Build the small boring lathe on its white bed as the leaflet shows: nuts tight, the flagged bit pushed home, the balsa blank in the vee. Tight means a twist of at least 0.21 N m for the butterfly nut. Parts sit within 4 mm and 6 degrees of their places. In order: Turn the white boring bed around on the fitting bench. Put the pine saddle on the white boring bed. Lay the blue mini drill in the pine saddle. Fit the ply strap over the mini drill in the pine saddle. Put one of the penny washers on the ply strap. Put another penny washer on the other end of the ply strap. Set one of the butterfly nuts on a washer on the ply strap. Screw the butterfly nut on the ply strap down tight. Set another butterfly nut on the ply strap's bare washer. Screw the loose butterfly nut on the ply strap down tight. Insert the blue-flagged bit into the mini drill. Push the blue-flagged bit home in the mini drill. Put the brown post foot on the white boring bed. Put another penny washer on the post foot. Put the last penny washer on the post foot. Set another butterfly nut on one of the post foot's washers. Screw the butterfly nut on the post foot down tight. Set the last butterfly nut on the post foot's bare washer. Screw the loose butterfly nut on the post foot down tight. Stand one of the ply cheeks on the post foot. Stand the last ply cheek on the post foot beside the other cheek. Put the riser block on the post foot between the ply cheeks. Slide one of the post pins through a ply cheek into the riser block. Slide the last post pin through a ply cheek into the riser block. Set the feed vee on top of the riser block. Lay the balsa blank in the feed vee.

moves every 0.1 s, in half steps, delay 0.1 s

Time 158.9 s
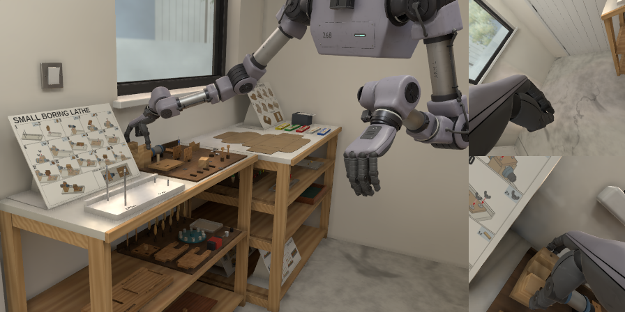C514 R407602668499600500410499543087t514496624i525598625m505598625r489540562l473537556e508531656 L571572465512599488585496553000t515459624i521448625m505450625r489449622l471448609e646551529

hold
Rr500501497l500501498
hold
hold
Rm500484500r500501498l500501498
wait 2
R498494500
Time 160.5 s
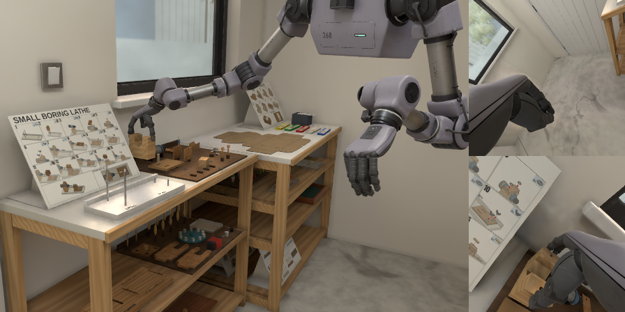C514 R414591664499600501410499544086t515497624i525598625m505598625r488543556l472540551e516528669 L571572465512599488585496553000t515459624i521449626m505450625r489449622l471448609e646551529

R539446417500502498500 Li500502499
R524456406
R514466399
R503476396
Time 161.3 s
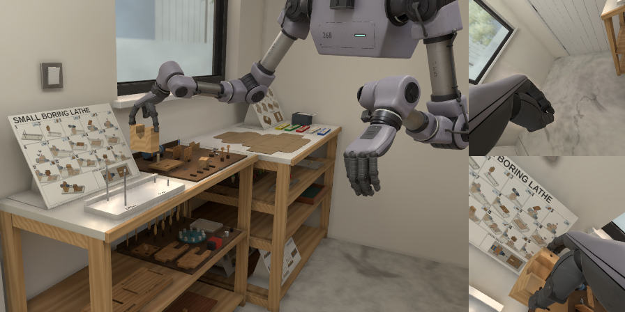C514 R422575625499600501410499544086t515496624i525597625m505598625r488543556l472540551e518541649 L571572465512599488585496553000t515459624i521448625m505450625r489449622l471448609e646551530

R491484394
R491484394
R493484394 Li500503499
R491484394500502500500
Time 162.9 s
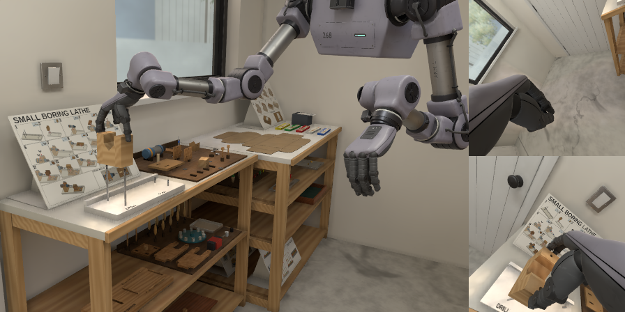C514 R416568552500600500412500547086t516496624i525597625m505598625r488543556l472540551e510529580 L572572465512599488585496553000t515459624i521449625m505450625r489449622l471448609e646551529

hold
hold
R498502502504500500500
R498504502506498498500
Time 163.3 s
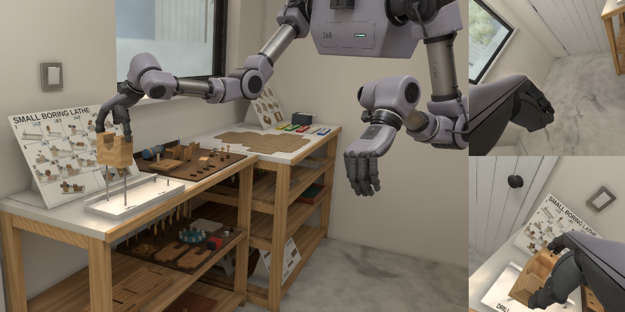C514 R416568552500600500412500547086t516496624i525597625m505598625r488543556l472540551e510530580 L571572465512599488585496553000t515459624i521449625m505450625r489449622l471448609e646551529

R498506502
R500508500
R500508500
R500508500
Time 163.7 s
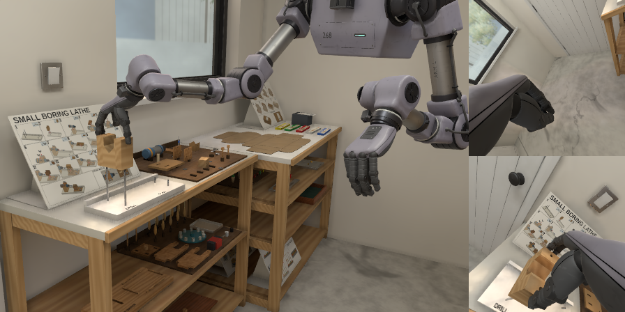C514 R416570552501600503411499546086t516496624i525597625m505598625r488543556l472540551e509529580 L571572465512599488585496553000t515459624i521449625m505450625r489449622l471448609e646551529

R500508500
R500508500t501531500i499482502
hold
hold
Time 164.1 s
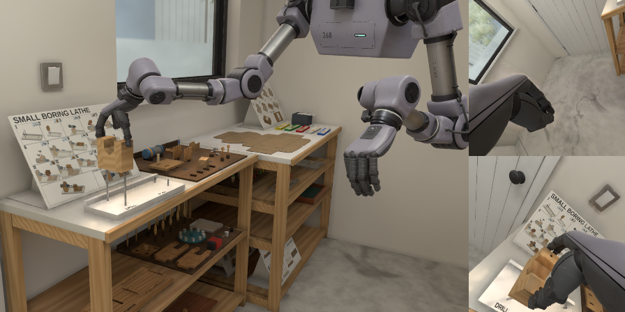C514 R416572552501600503411499546086t515496624i525598625m505598625r488543556l472540551e509529580 L572572465512599488585496553000t515459624i521449625m505450625r489449622l471448609e646551529

hold
R500516500
R500534500
R500546502
R500546500
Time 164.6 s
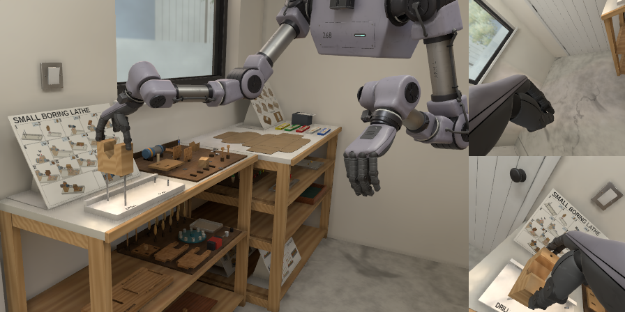C514 R416575552501600503411500546086t515496624i525597625m505598625r488543556l472540551e509529580 L571572465512599488585496553000t515459624i521449625m505450625r489449622l471448609e646551529

R500546500
R500548500
R500548500
R500546500
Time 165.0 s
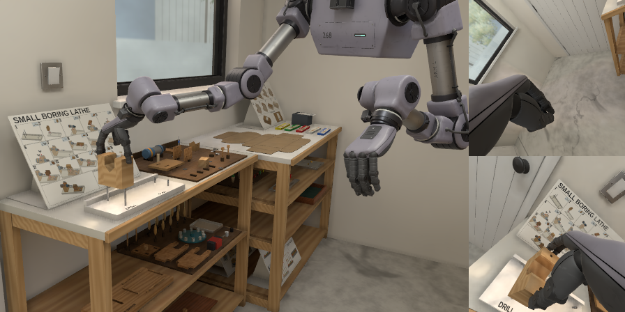C514 R416584552501600503411500546086t515496624i525597625m505598625r488543556l472540551e509529580 L571572465512599488585496553000t515459624i521449625m505450625r489449622l471448609e646551529

R500546500
R500544500
R500538500
R498526500
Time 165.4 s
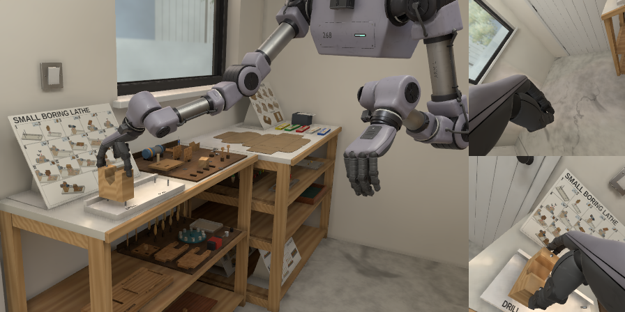C514 R416596552501600503411500546086t515496624i525597625m505598625r488543556l472540551e507527579 L571572465512599488585496553000t515459624i521449625m505450625r489449622l471448609e646551529

R498514500
hold
hold
R500502502t501524502i499487502m500488500
Rt500508501i500496501m500496500
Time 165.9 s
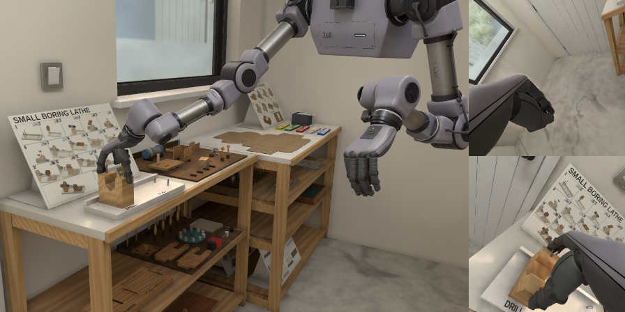C514 R416599552501600503411499546086t515496624i525597625m505597625r488543556l472540551e505525578 L571572465512599488585496553000t515459624i521449625m505450625r489449622l471448609e646551529

Rt500499500i500501500m500501500
hold
Ri500501500m500501500
Rt500501500i500501500m500501500
Rt500498500i500503500m500503500
Rt500495499i500503500m500506500r500499503l500499502
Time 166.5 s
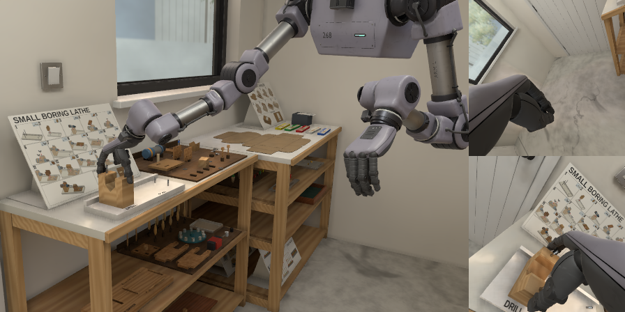C514 R416599553501600503411499546092t515493624i525600625m505600625r488543556l472540551e505525579 L571572465512599488585496553000t515459624i521449625m505450625r489449622l471448609e646551529

Ri500503500m500505500r500499505l501498505
Rt500498500i500502500m500502500r500499505l501497506
Rr500499505l500499505
Rt500501501r500499505l500500504
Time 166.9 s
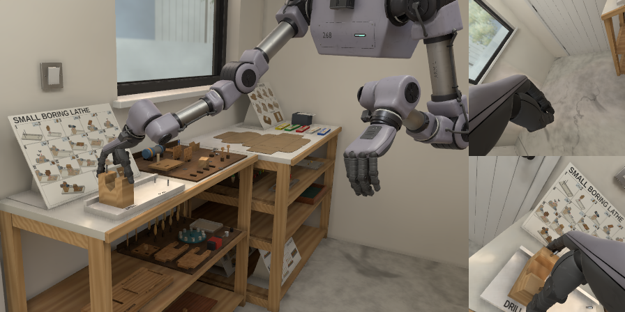C514 R416599553501600503411499546096t515488623i526604625m505604625r488542561l473537556e505525579 L571572465512599488585496553000t515459624i521449625m505450625r489449622l471448609e646551529

R500496498r500499504
R500484498l500500502
R500470500
R502460502
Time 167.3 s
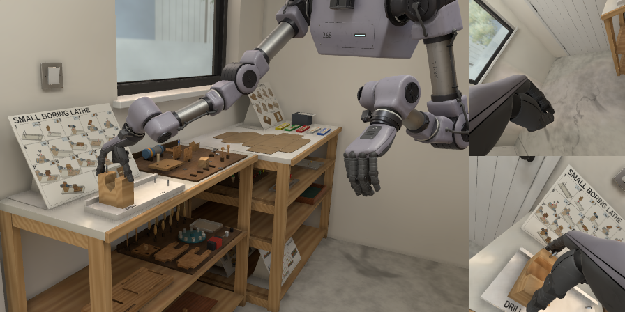C514 R416597552501600502411499546096t515489623i526604625m505604625r489540565l473538559e505525579 L571572465512599488585496553000t515459624i521449625m505450625r489449622l471448609e646551529

R502460500
R500476500
R500490500
hold
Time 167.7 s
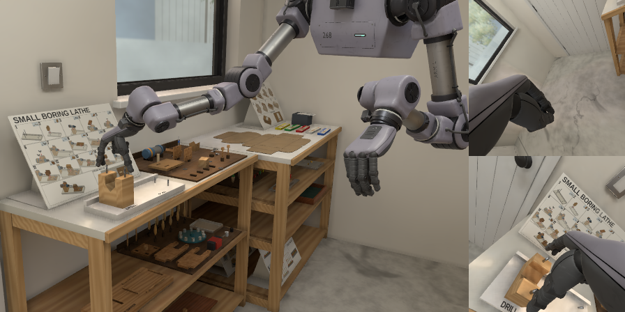C514 R416591552501600502411499546096t515489623i526604625m505604625r489540566l473538559e508528580 L571572465512599488585496553000t515459624i521449625m505450625r489449622l471448609e646551529

hold
R499488518t500504501i500498501m500499500
R499472540t500507501i500495501m500495500
R498458566t500510501i499492500m500492500
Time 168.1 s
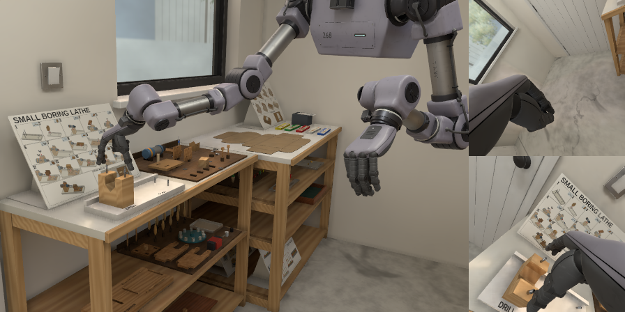C514 R416589555501600502411499546096t515491624i526603625m505604625r489540566l473538559e509529581 L571572465512599488585496553000t515459624i521449625m505450625r489449622l471448609e646551529

R499450580498500500500t500511500i499491500m500490500
R500448590i499490499m500489500
R498452596498500500500i499490500m500489500
R498458598t500502498i499490500m500489500
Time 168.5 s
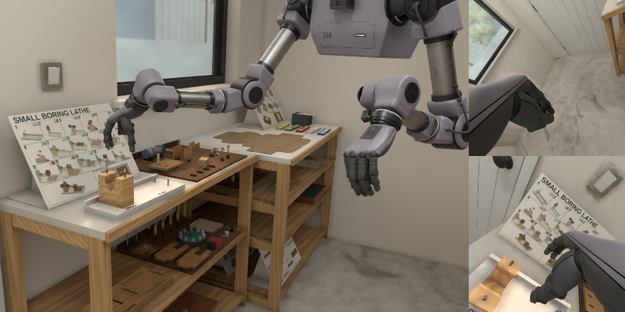C514 R416578572500600501411500546072t515504625i524590625m505591625r489540566l473538559e512538593 L571572465512599488585496553000t515459624i521449625m505450625r489449622l471448609e646551529

R498464598498498500500t500503500i500496500m500495500
R499472602t500505500i500497500m500497500
R499480606498500502500t500505500m500499500
R499488606t500504500
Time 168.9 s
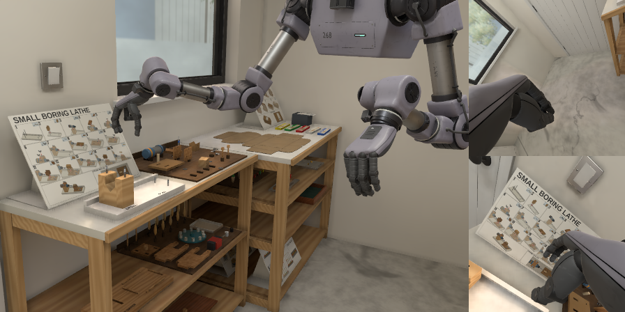C514 R416571593499600500411500545061t515507624i524583625m505583625r489540566l473538559e512542610 L571572465512599488585496553000t515459624i521449625m505450625r489449622l471448609e646551529

R499494608498500500500i500498500m500498500
R497500608t500508500i500495500m500495499r500500499l500500498
R497506608498498500500t500501500i500499500m500499500r500500501l500500501
R499512608i500501500m500501500l500500501
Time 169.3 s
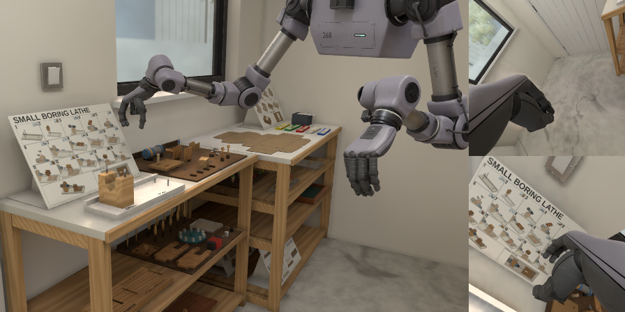C514 R415571616499600498411500545052t515513624i523580626m505580625r489540565l473538559e512542634 L571572465512599488585496553000t515459624i521449625m505450625r489449622l471448609e647551529

R499514606498500502500i500503500l500500501
R499518606
R499522608498500500500
R499528604496500500500
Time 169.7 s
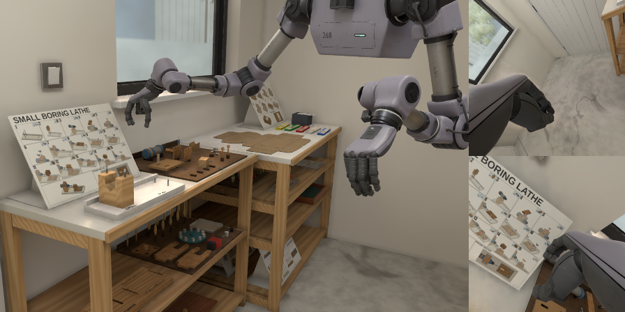C514 R415574638498600497410499545056t515511624i524582626m505582625r489540566l473538560e514534658 L571572465512599488585496553000t515459624i521449625m505450625r489449622l471448609e647551529

R499536602
R500542596498498502500
R500548594498498502500
R500554594498500502500
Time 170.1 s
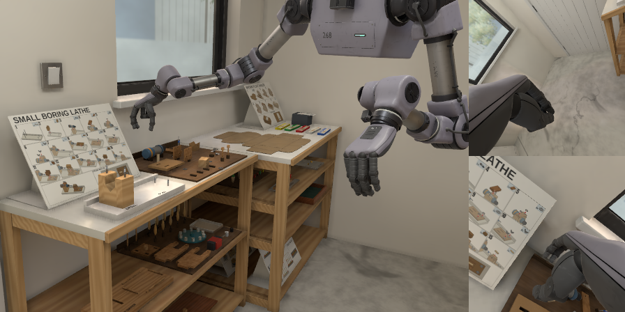C514 R415582659498600495410500544056t515511624i524582626m505582625r489540566l473538560e516523675 L571572465512599488585496553000t515459624i521449625m505450625r489449622l471448609e646551529

R500560590498500502500
R500566586498500502500
R499568580
R501564572498500502500
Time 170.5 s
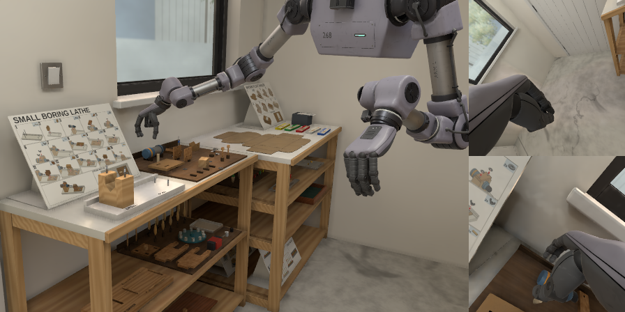C514 R415595678497600493410500544056t515511624i524582626m505582625r489540566l473538560e517521677 L571572465512599488585496553000t515459624i521449625m505450625r489449622l471448609e646551529

R500558560
R499544544
R500532530
R501516516500500500500
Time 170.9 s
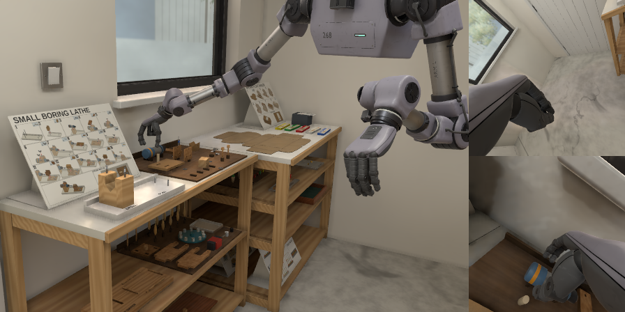C514 R415605689496600492410500543056t515511624i524582626m505582625r489540566l473538560e514526670 L571572465512599488585496553000t515459624i521449625m505450625r489449622l471448609e646551529

hold
hold
R493518492502500500500
R489536485
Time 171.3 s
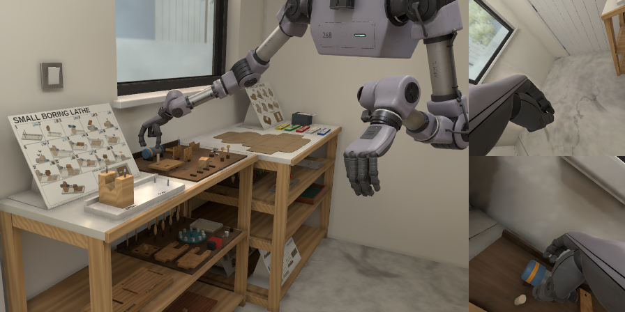C514 R415607691496600492410500543056t515511624i524582626m505582625r489540566l473538560e513526668 L571572465512599488585496553000t515459624i521449625m505450625r489449622l471448609e646551529

R491540483
R495532492
R498520498
hold
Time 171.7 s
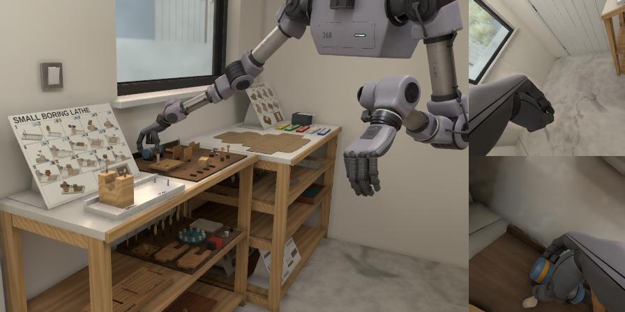C514 R413614689496600492410500543056t515511624i524582626m505582625r489540566l473538560e506528658 L571572465512599488585496553000t515459624i521449625m505450625r489449622l471448609e646551530

hold
hold
hold
Rt500502500i500499500m500498500
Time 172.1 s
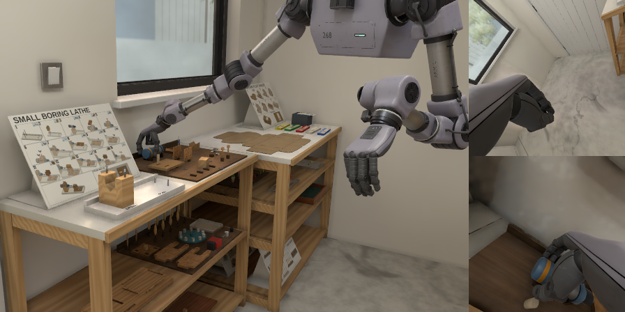C514 R413615688496600493410500543056t515511624i524582626m505582625r489540566l473538560e504528656 L571572465512599488585496553000t515459624i521449625m505450625r489449622l471448609e646551529

Rt500506500i500495500m500495500
hold
Rt500505500i500495500m500495500
Rt500504500i499495500m500495500
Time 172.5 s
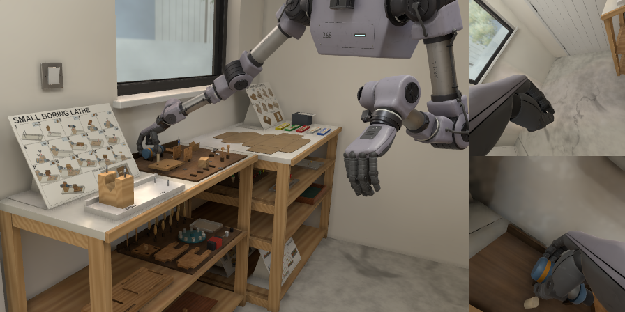C514 R413615688496600493410500543048t515515624i523579626m505578625r489540566l473538560e504528656 L571572465512599488585496553000t515459624i521449625m505450625r489449622l471448609e646551529

Rt500504500i499495500m500495500
Rt500499500i499494500m500495500
Ri499494500m500499500
Rt500509499i500496499m500497499r500500499
Rt501525494i499489497m500490496r500500497l500500498
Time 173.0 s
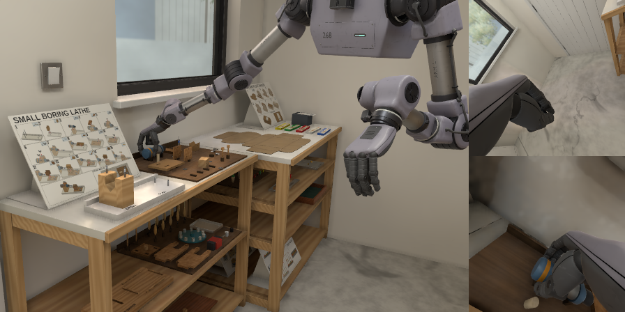C514 R413615688496600493410500543041t515516625i523572626m505573626r489540566l473538560e504528656 L571572465512599488585496553000t515459624i521449625m505450625r489449622l471448609e646551529

Rt503537488i499482494m500483493
Rt504538487i498480494m500481493r500500497l500500497
Rt504538486i498479494m500480493r500500497
Rl500500498
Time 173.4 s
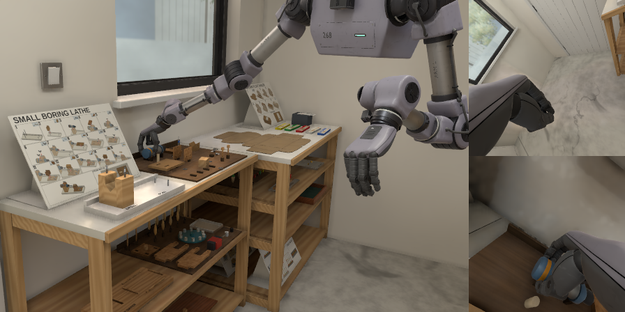C514 R413615688496600493410500543036t515520624i523572625m505572625r489540563l473538558e504528656 L572572465512599488585496553000t515459624i521449625m505450625r489449622l471448609e646551529

Rr500500497l500500498
Rr500500497l500500498
hold
Ri498479494r500501497l500501498
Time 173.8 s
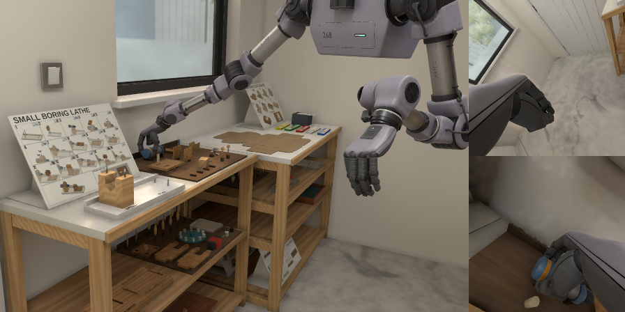C514 R413615688496600493410500543036t515521624i523572625m505572625r489541560l473538555e504528656 L571572465512599488585496553000t515459624i521449625m505450625r489449622l471448609e646551529

R500492502
R500486502
R500478502t505538486r500501499l500501498
R498472500
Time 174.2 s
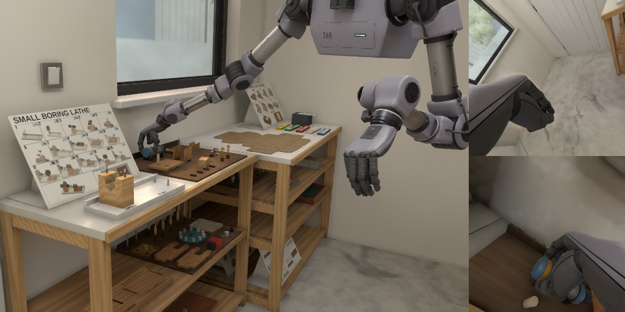C514 R413614689496600493410500543036t515521624i523572625m505572625r488541557l473538553e506529658 L572572465512599488585496553000t515459624i521449625m505450625r489449622l471448609e646551529

R498468500
R498464500
R498464500
R498468502
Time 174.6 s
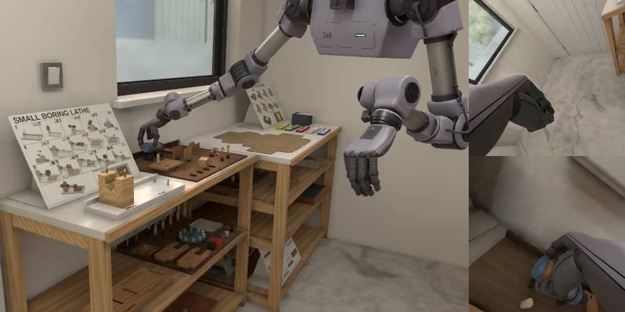C514 R413608688496600493410500543036t515521624i523572625m505572626r488542556l472539551e511527665 L572572465512599488585496553000t515459624i521449625m505450625r489449622l471448609e646551529

R500480500
hold
hold
hold
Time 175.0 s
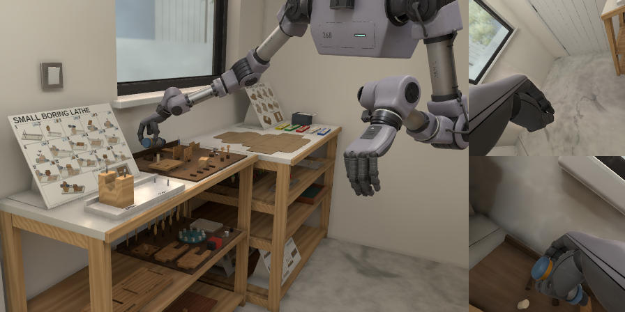C514 R413604688496600492410500543036t515521624i523572625m505572626r488542556l472539551e513525669 L572572465512599488585496553000t515459624i521449625m505450625r489449622l471448609e646551529

R509494479502500498500
R521492455
R531490428500498496500
R534488410500498494500
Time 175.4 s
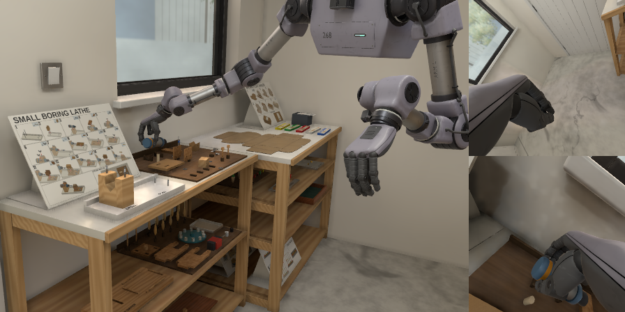C514 R415603684497600493410500543036t515521624i523572625m505572626r488542556l472539551e516526671 L571572465512599488585496553000t515459624i521449625m505450625r489449622l471448609e646551529

R531484396500498494500
R527484392500500494500
R517482391500500494500
R509480389499498492500
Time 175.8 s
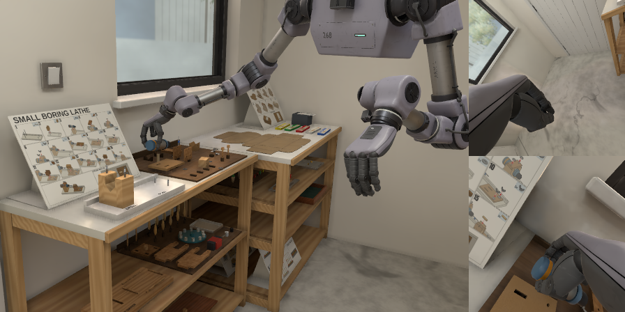C514 R422601663500600493410503543036t515521624i523572625m505572626r488542556l472539551e522529673 L572572465512599488585496553000t515459624i521449625m505450625r489449622l471448609e646551529

R501480390499498492500
R491480392500498494500
R479480395500498494500
R470480404500498494500
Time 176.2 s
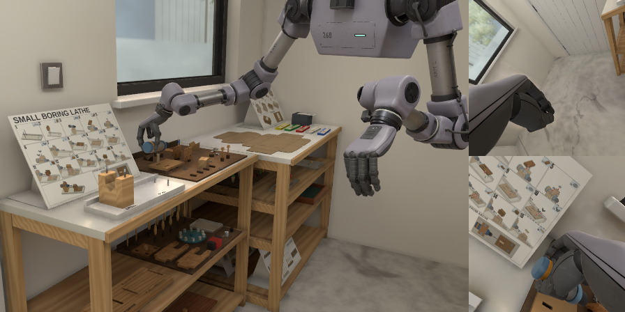C514 R423597641504600492410507542036t515521624i523572625m505572626r488542556l472539551e522537660 L572572465512599488585496553000t515459624i521449625m505450625r489449622l471448609e646551530

R465484424
R468486444500500496500
R480492469
hold
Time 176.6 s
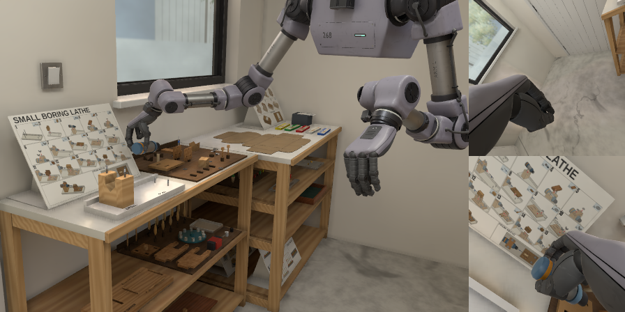C514 R417594624508599491410511541036t515521624i523572625m505572626r488542556l472539551e514541642 L572572465512599488585496553000t515459624i521449625m505450625r489449622l471448609e646551530

R500500500502500500500
hold
R498496500m500479491r500501499l500501499
B501501500
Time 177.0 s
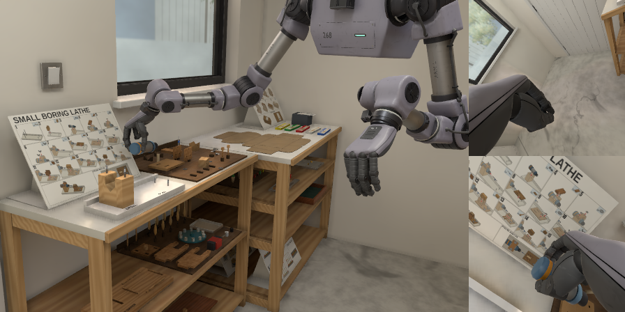C514 R416594622508599492410511542036t515521624i523572625m505572626r488542556l472539551e514541640 L572572465512599488585496553000t515459624i521449625m505450625r489449622l471448609e646551529

B509505499
B521512497
B533518496
B535520496
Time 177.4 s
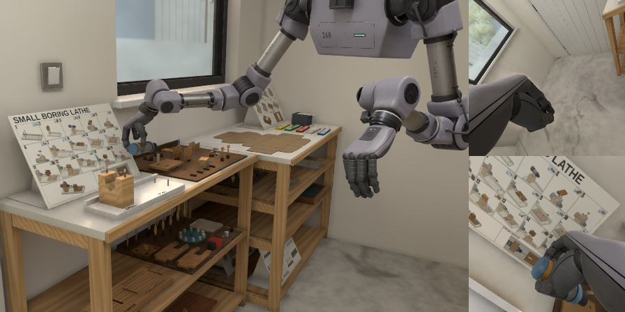C514 R415594620508599492410511542036t515521624i523572625m505572626r488543555l472540550e512541637 L570573462512599488585496553000t515459624i521449625m505450625r489449622l471448609e644551525

B528516497
B514509498
hold
hold
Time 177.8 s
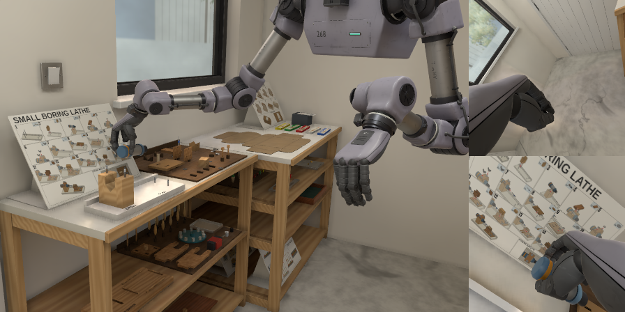C514 R409594608508599491410511543036t515521624i523572625m505572626r488543555l472540550e507541625 L562572449512599488585496552000t515459624i521449625m505450625r489449622l471448609e638551513

hold
hold
hold
R501488480
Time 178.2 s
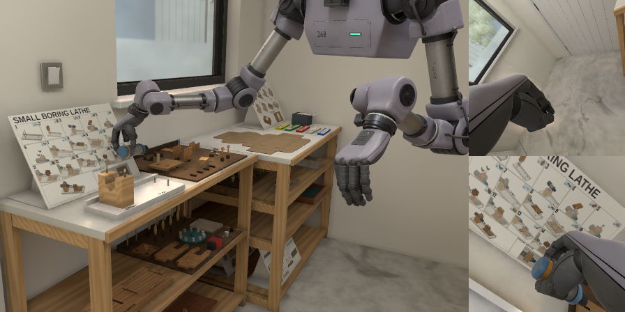C514 R409594609508599492410511543036t515521624i523572625m505572626r488543555l472540550e507541626 L563572450512599488585496552000t515459624i521449625m505450625r489449622l471448609e638551513

R501478456502500502500
R501468428502500504500
R502468414502502504500
R504466402502502504500
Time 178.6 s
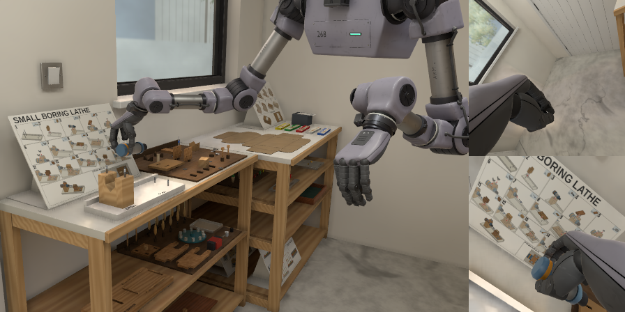C514 R410590601506599492410509543036t515521624i523572625m505572626r488543555l472540550e507543620 L563572450512599488585496552000t515459624i521449625m505450625r489449622l471448609e638551513

R503470396502500504500
R503476398502500504500
R503480398502502504500
R503482394502502504500
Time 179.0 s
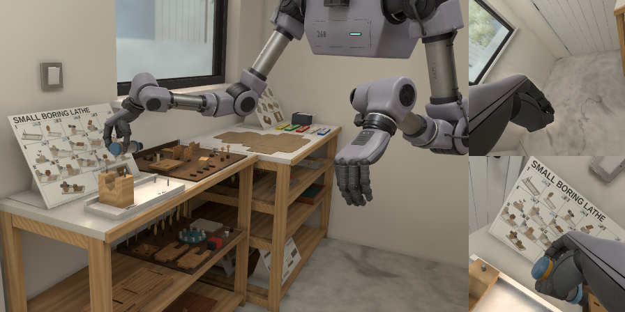C514 R410585580503600493410506544036t515521624i523572625m505572626r488543555l472540550e507544602 L563572450512599488585496552000t515459624i521449625m505450625r489449622l471448609e638551513

R503486394502500504500
R503494396502500506500
R504504400
R505522416500502504500
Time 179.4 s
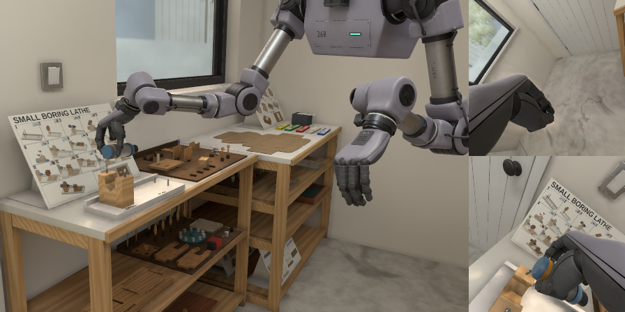C514 R411582558499600495411502545036t515521624i523572625m505572626r488543555l472540550e508541583 L563572450512599488585496552000t515459624i521449625m505450625r489449622l471448609e638551513

R502534438
R504542464500500502500
R501536484
R500520498
